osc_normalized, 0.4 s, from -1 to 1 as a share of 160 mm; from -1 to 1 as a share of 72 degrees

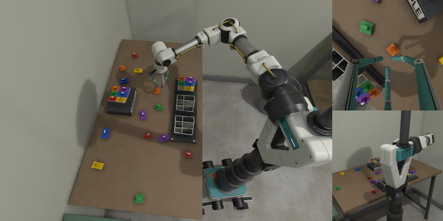R 444 -590 947, 0 1 -100, 16 -99 -1, 31, tips 0 -22 200, 19 11 199, -19 11 199. Base. Camera 503 196 1946, -6 -50 -86, -99 12 0

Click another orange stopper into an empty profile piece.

[0.116, 0.013, -0.286, -0.001, 0.005, -0.112, 0.64, 0.000, 0.000, 0.000, 0.000, 0.000, 0.000, 0.000, 0.000, 0.000, 0.000, 0.000, 0.000]
